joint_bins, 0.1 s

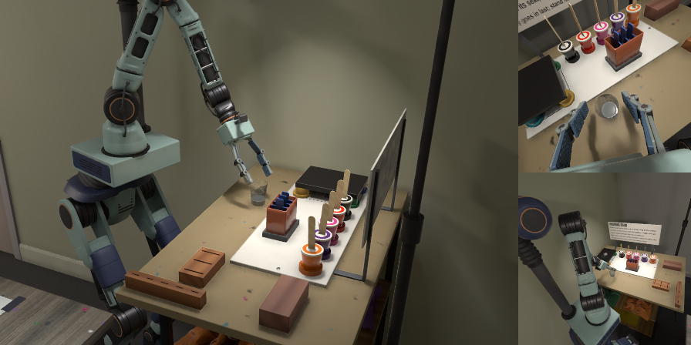R joints -54 17 -1 143 82 -31 -32, 386 223 102, 63 -3 -77, -5 -100 0, 76. Torso joints 328. Base. Camera 1317 -922 775, -57 71 -41, 77 64 2

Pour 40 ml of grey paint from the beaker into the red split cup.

136 120 130 121 174 133 75 141 128 128 128 128
